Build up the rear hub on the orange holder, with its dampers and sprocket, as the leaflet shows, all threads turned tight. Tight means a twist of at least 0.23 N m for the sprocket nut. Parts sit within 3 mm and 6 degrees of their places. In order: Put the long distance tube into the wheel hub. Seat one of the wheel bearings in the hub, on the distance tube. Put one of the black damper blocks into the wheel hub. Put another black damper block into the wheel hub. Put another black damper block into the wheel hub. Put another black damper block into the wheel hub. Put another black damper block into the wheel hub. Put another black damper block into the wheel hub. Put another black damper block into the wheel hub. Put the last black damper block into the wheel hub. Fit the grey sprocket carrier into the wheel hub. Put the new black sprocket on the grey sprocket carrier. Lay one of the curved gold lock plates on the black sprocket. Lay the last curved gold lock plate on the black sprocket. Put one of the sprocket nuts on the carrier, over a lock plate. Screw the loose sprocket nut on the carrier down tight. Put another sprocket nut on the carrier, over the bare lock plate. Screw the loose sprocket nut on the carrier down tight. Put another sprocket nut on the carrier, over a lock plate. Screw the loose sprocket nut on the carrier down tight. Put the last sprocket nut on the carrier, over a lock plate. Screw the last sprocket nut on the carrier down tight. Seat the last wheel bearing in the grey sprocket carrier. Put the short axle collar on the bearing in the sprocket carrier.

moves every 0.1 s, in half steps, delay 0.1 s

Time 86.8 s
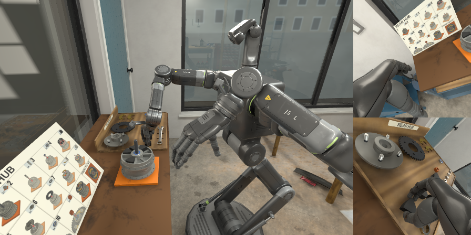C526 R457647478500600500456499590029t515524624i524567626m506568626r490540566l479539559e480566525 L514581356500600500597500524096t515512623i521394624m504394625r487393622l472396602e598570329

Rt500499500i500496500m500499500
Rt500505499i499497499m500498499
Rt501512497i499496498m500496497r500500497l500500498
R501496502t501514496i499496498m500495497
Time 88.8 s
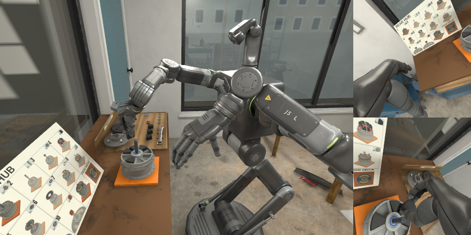C526 R445606425501600501426500567024t515527624i524564625m506566625r490543556l478542551e490557481 L514581356500600500597500524096t515512623i521394624m504394625r487393622l472396602e598570329

R492576488e501562479
R497552499e500538491
R499524503e500522500
Re502508499
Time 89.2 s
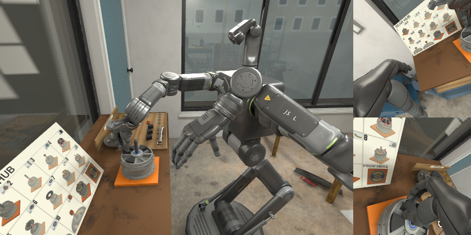C526 R443619421500600500425499567024t515527624i524564625m506566626r490543556l478542551e490566479 L513581356500600500597500524096t515512623i521394624m504394625r487393622l472396602e598570329

hold
hold
hold
R502510504
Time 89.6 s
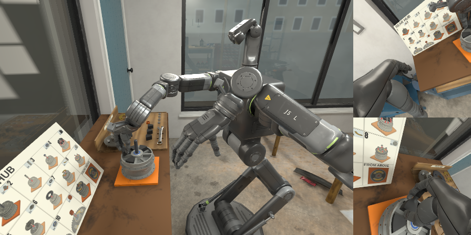C526 R444620421499600500425499567024t515527624i524564625m506566626r490543556l478542551e490566479 L514581356500600501597500524096t515512623i521394624m504394625r487393622l472396602e598570329

R500520504500498500500
R499528503
R501526502
R503516501
